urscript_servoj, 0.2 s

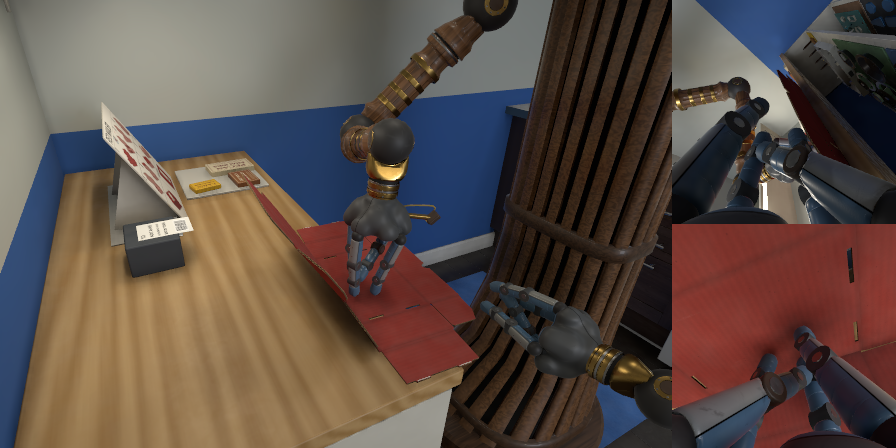R joints 32 43 -87 112 39 -104 49, 565 14 890, 13 3 -99, 93 35 14, 0, tips 0 29 159, 24 5 188, -1 38 191, -29 4 189. L joints 107 56 -139 102 140 -61 -121, 360 186 863, 10 -99 -9, 0 9 -100, 0, tips 0 -29 159, 32 -5 190, -1 -37 190, -24 -3 188. Torso joints 417. Base. Camera 951 608 1382, -41 -79 -46, -89 46 1
servoj([0.5514, 0.7548, -1.5143, 1.9571, 0.6735, -1.8118, 0.8542]) # right
rq_move(255) # right
set_thumb([0.000, 0.029, 0.159]) # right
set_index([0.024, 0.005, 0.188]) # right
set_middle([-0.001, 0.038, 0.191]) # right
set_ring([-0.029, 0.004, 0.189]) # right
servoj([1.8758, 0.9739, -2.4186, 1.7852, 2.4424, -1.0605, -2.1196]) # left
rq_move(255) # left
set_thumb([0.000, -0.029, 0.159]) # left
set_index([0.032, -0.005, 0.190]) # left
set_middle([-0.001, -0.037, 0.190]) # left
set_ring([-0.024, -0.003, 0.188]) # left
set_torso([0.417])
set_base([0.000, 0.000, 0.0000])

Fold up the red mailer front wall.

servoj([0.5639, 0.7448, -1.5198, 1.9484, 0.6777, -1.7883, 0.8393]) # right
set_thumb([0.000, 0.030, 0.159]) # right
set_index([0.032, 0.005, 0.190]) # right
set_middle([-0.001, 0.035, 0.190]) # right
set_ring([-0.034, 0.004, 0.190]) # right
servoj([1.8541, 0.9066, -2.4680, 1.7403, 2.4528, -1.0503, -2.1714]) # left
set_thumb([0.000, -0.030, 0.158]) # left
set_middle([-0.001, -0.034, 0.189]) # left
set_ring([-0.032, -0.003, 0.189]) # left
set_base([0.000, 0.000, -0.0001])
